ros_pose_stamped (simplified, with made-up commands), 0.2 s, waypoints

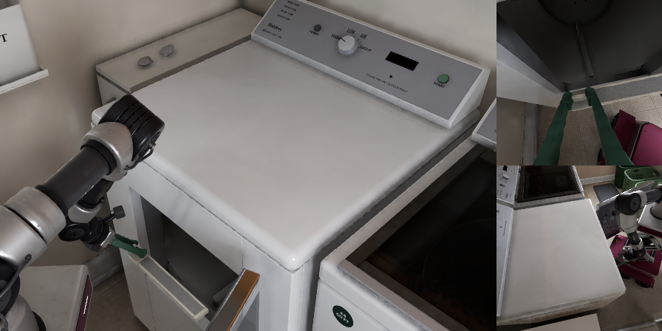R 199 462 645, 44 37 -81, 65 -76 0, 27. Camera 450 -563 1763, 4 77 -63, 100 -6 0
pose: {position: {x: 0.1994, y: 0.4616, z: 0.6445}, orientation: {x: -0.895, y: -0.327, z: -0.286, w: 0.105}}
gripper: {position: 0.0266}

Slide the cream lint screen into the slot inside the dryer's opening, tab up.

pose: {position: {x: 0.2004, y: 0.4626, z: 0.5911}, orientation: {x: -0.894, y: -0.329, z: -0.286, w: 0.105}}
gripper: {position: 0.0000}
